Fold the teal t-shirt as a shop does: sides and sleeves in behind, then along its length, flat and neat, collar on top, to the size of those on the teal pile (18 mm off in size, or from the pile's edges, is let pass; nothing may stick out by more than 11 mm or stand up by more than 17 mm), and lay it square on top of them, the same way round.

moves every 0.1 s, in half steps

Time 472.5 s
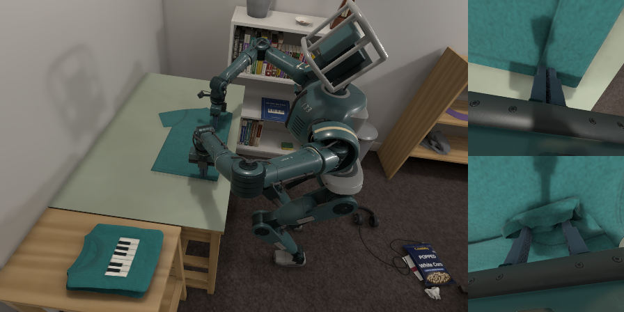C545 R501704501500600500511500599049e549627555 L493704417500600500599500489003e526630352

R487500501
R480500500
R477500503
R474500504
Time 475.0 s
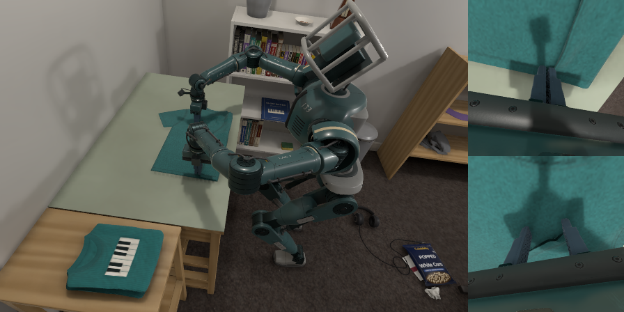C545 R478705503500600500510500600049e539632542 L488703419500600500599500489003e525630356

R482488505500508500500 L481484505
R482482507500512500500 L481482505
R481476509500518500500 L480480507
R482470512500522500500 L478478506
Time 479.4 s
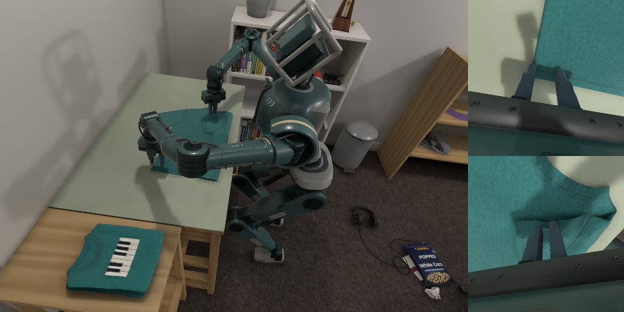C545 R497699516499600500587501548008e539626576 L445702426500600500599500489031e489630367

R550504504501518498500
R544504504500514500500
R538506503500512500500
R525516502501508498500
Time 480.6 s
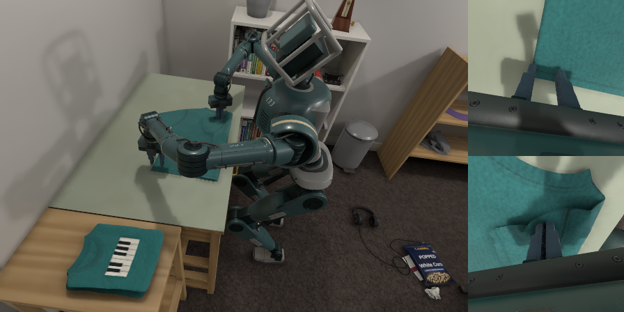C545 R503705514500600500593500537004e539628576 L445701426500600500599500489031e489630367

R474500489
R474500489
R472500490e475490483
R472500488
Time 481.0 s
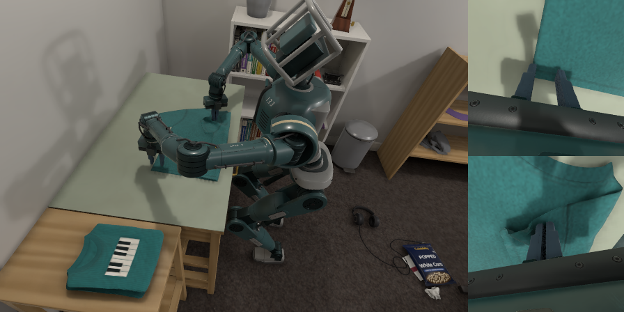C545 R498705512500600500593500537004e534627573 L445701426500600500599500489031e489630367

R474498489
R485500494
hold
R500500500
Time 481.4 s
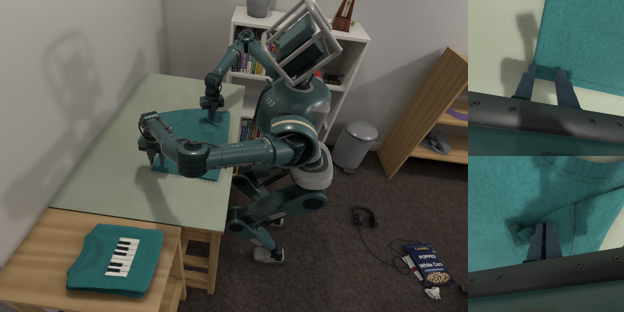C545 R494705511500600500593500537004e531626571 L445701426500600500599500489031e489630367

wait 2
R504500502
R509500504
R513500506
R515500506
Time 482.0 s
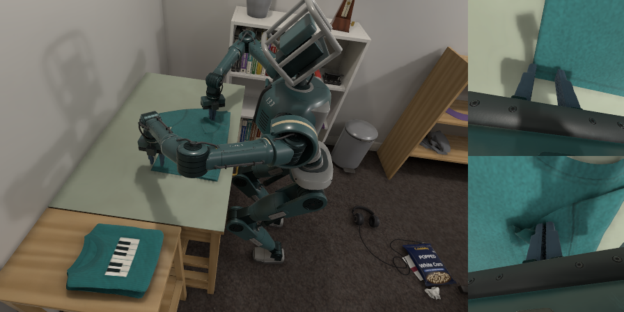C545 R496705511500600500593500537004e533627572 L445701426500600500599500489031e489630367

R517500507
R517500507
R518500508
R519500506
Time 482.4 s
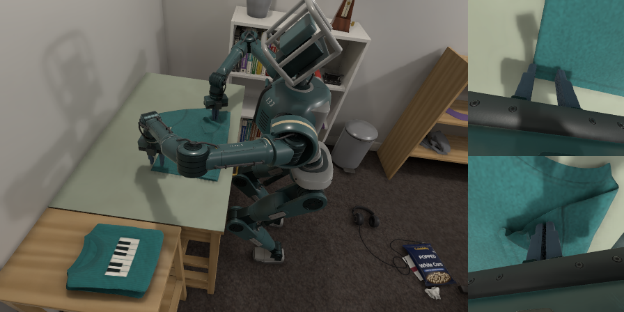C545 R499705513500600500593500537004e536627574 L445701426500600500599500489031e489630367

R517500505
R515500506
R513500506
R511500505
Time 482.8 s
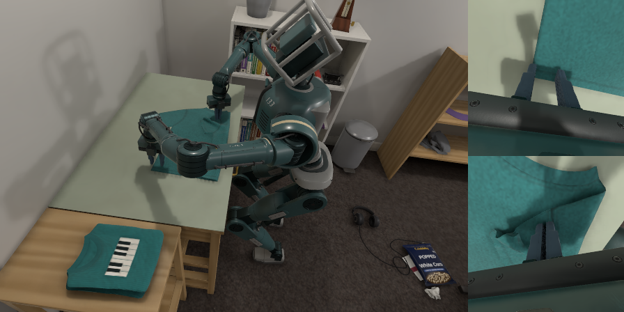C545 R503705514500600500593500537004e539628576 L445701426500600500599500489031e489630367

hold
R502500501
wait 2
R500502500
R500504500498500499500
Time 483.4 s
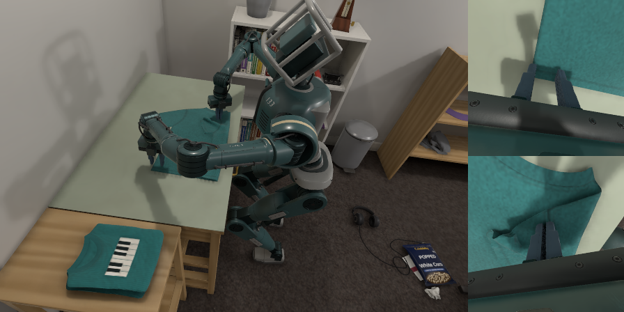C545 R504705514500600500593500537004e540628576 L445701426500600500599500489031e489630367

hold
hold
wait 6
R500502500
hold
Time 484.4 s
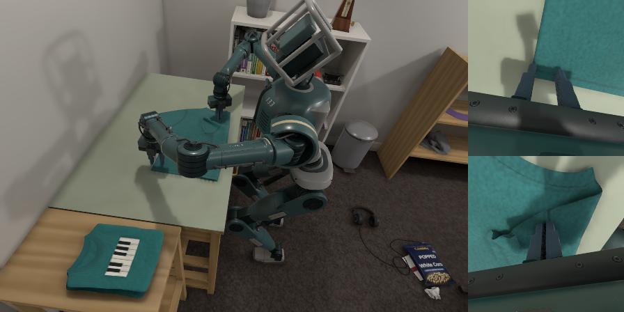C545 R504706514500600499593500537004e540628577 L445701426500600500599500489031e489630367

hold
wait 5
R504500502
R507500503
R509500504
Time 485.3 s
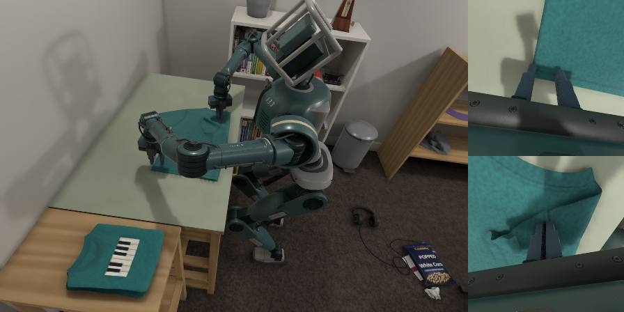C545 R504706515500600499593500537004e540628577 L445701426500600500599500489031e489630367

R510500502
R512500503
R509500504
R506500502
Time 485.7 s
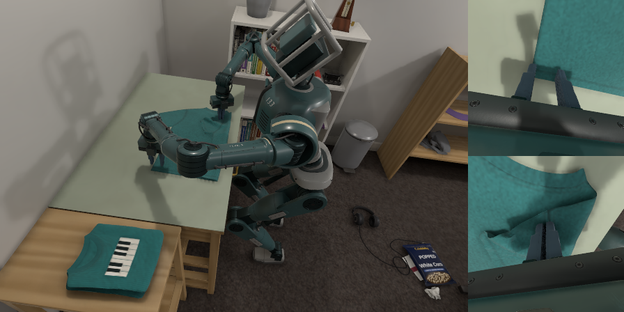C545 R506706515500600499593500537004e542629578 L445701426500600500599500489031e489630367

hold
hold
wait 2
R506500502
R510502502
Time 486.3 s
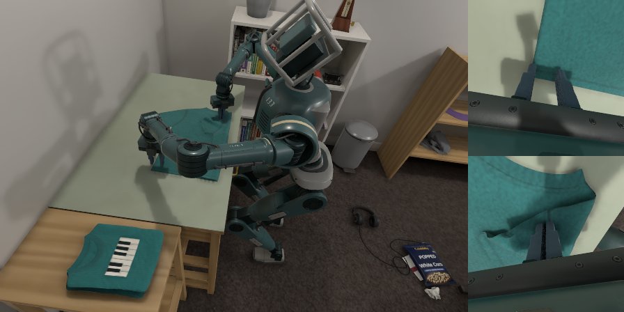C545 R507706515500600499593500537004e543629578 L445701426500600500599500489031e489630367

R512502503
R512500503
R513500506
R514500504
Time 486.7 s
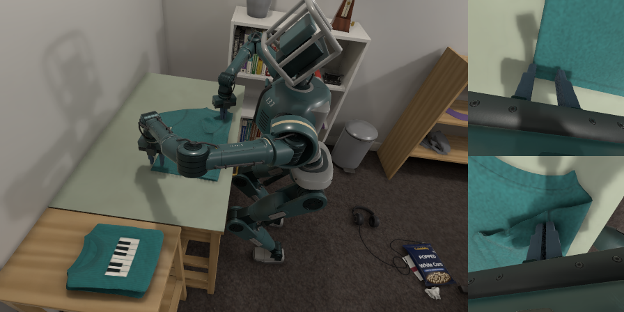C545 R510706516500600499593500537004e545629579 L445701426500600500599500489031e489630367

R512500503
R512500503
hold
hold
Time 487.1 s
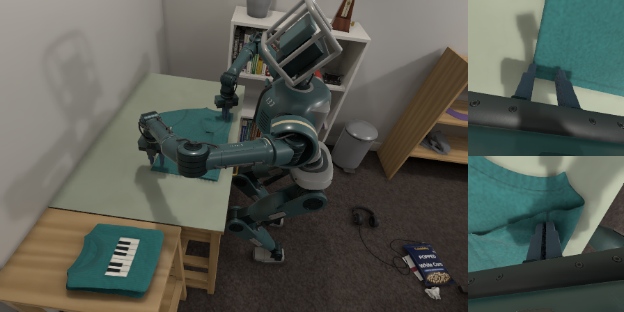C545 R512706517500600499593500537004e547630580 L445701426500600500599500489031e489630367

hold
R500494500500500500538
R497486501
R487480499500504500500
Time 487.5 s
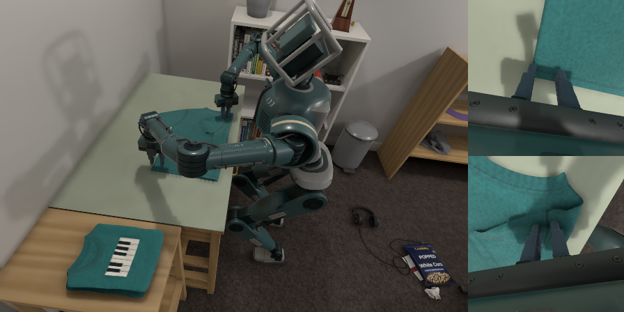C545 R511704517500600499593500536021e548629580 L445701426500600500599500489031e489630367

R477478499500508500500
R466480498500508500500e481482489
R459484500500510500500
R452486499500510500500
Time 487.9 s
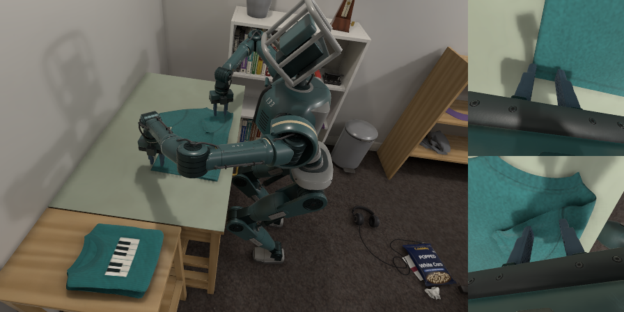C545 R504700517500600499595500530042e544626578 L445702426500600500599500489031e489630367

R446486499500512500500
R442488499500512500500
R438490497500514500500
R432492497500514500500
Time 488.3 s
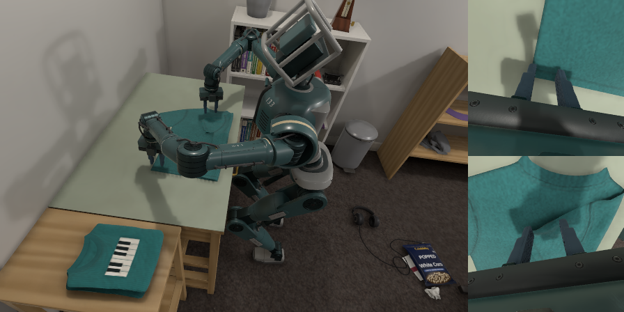C545 R491698516501600500598500520042e537625575 L445701426500600500599500489031e489630367

R426494499502514501500
R422496499502514501500e453490467
R420498498500514500500e454492465
R418500497499514502500e453500462
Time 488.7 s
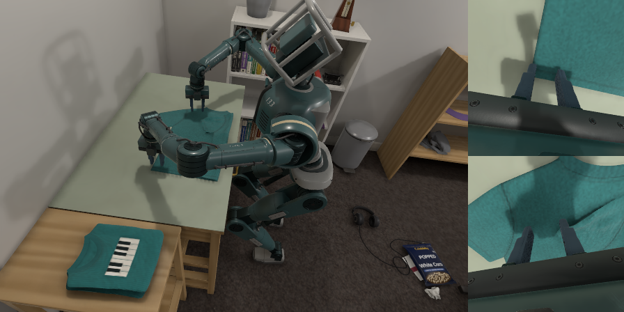C545 R476697516501600500599499511042e527623568 L445701426500600500599500489031e489630367

R418504497499514502500e454504460
R416506498499514502500
R416510498500514500500
R418510497502514501500
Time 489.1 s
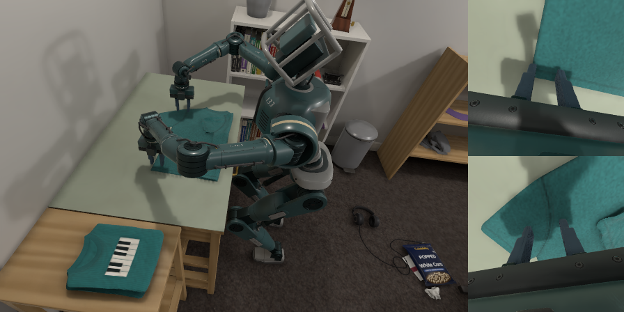C545 R456698516501600500600499499042e517625559 L445701426500600500599500489031e489630367

R421512496502512501500
R425512498499510502500
R431514498499510502500
R439512500500510500500
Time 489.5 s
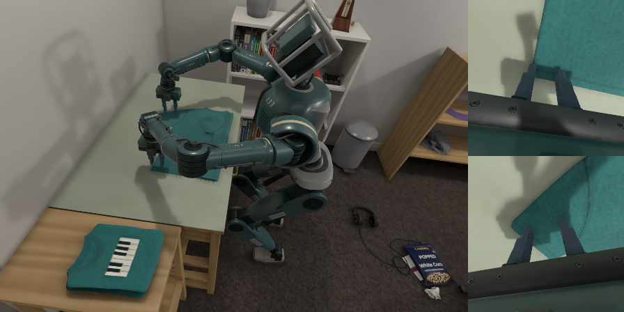C545 R441701515501600500600499491042e508629547 L445701426500600500599500489031e489630367

R448512499502508501500
R468506499
R489502500
hold
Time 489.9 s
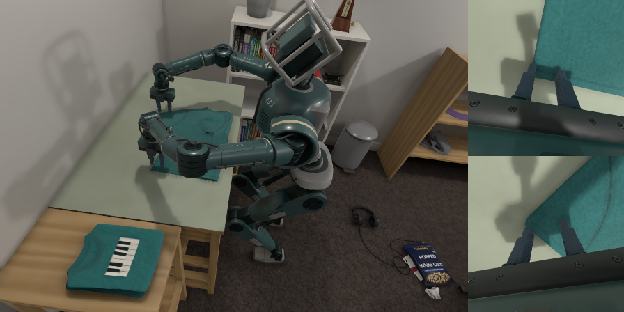C545 R435702515501600501599500489042e504632540 L445701426500600500599500489031e489630367

hold
R499506502 L500508500
R497512503 L498514499
R497516503497500501500 L498518499
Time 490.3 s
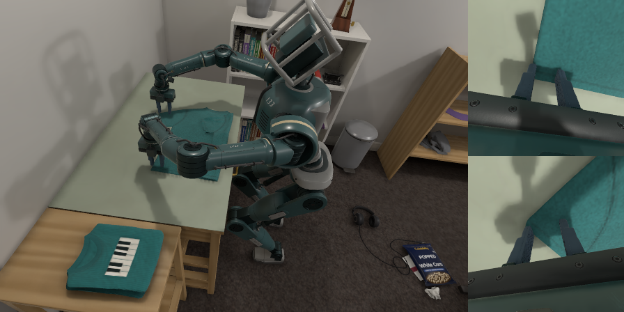C545 R435704516500600501599500489042e504633540 L445703426500600500599500489031e489631367

R497514501 L498516499501500498500
L500510500
R500502500 L500502500500500500500
hold
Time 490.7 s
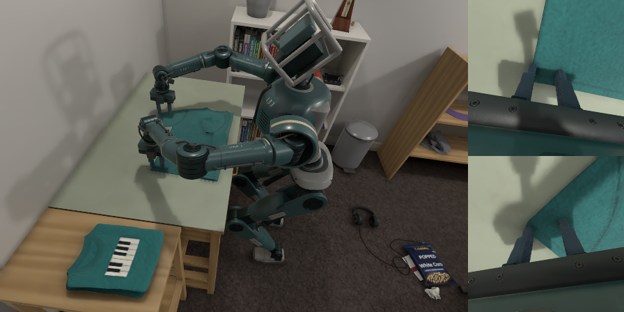C545 R434705516500600500599500489042e504634540 L445705426500600500599500489031e489632367

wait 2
R500502500 L500504500
R500506500 L500506500
R500508500 L500508500
R500508500 L500506500
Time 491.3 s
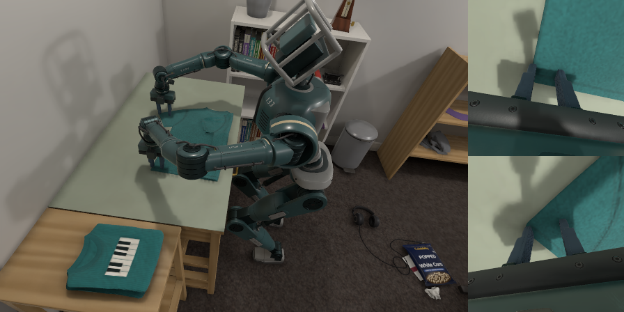C545 R434706516500600500599500489042e504635540 L445706426500600500599500489031e489633367

R500506500 L500506500
R500506500 L500508500
R500508500
R500510500 L500508500
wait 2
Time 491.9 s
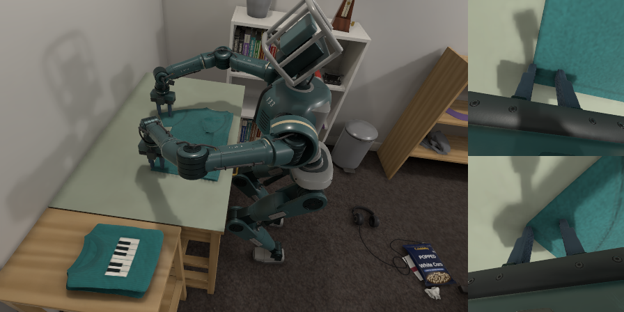C545 R434707516500600499599500489042e504635540 L445706426500600500599500489031e489633368

hold
R500510500500500500492 L500508500500500500492
R500508500
R500508500500500500492 L500506500
L500506500500500500492
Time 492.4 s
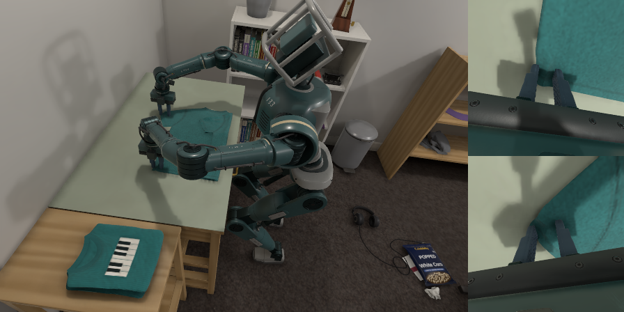C545 R434707516499600499599501489029e504635540 L445706426500600500599500488023e489633368

R500508500501500498492
L498508499500500500493
R500508500500500500492
L498508499500500500497
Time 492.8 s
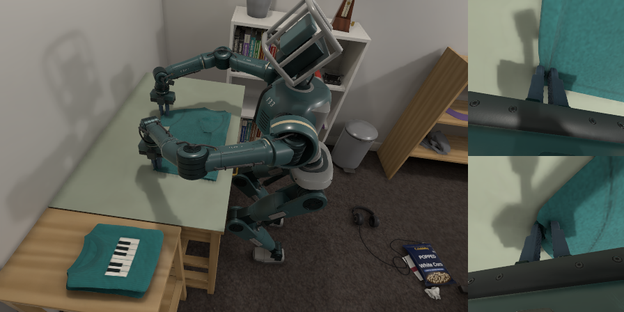C545 R434707516500600500599500488018e504635540 L445706426500600500599500488008e489633368

R500510500500500500494
L501508498498498499497
R500508500501500498497
L500508500500500500500
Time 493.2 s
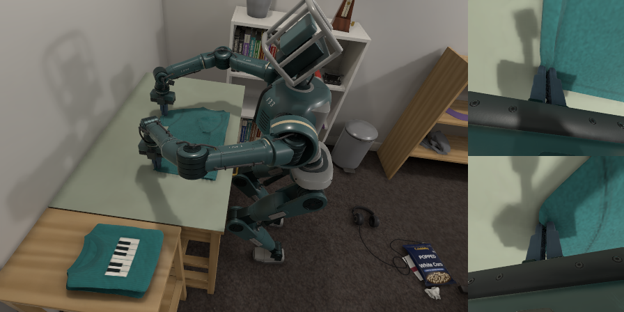C545 R434707516500600500599500488004e504635540 L445706426500600500599500489003e489633368

R502510501
R502510501500500500500
R502508501500500500497
hold
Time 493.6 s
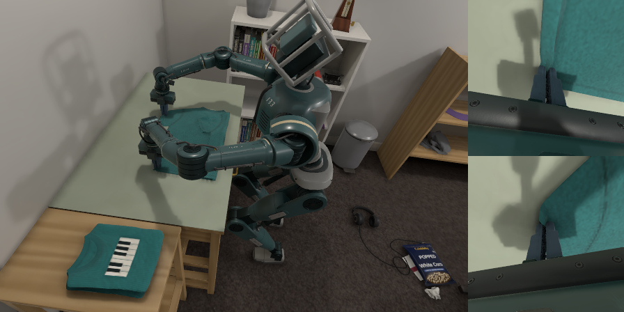C545 R434707516499600500599501488004e504635540 L445706426500600500599500489003e489633368

hold
hold
R500510500
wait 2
R502508501
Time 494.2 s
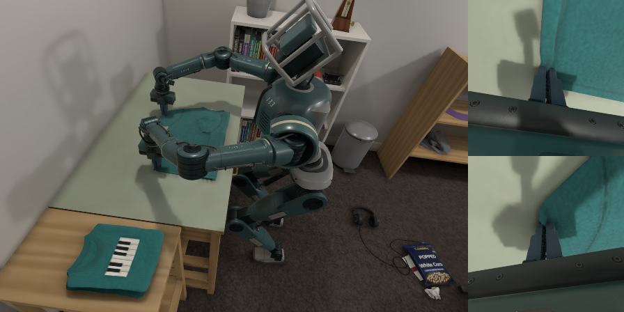C545 R434707516499600500599501488004e504635540 L445706426500600500599500489003e489633368

hold
hold
R500510500
L501506498
hold
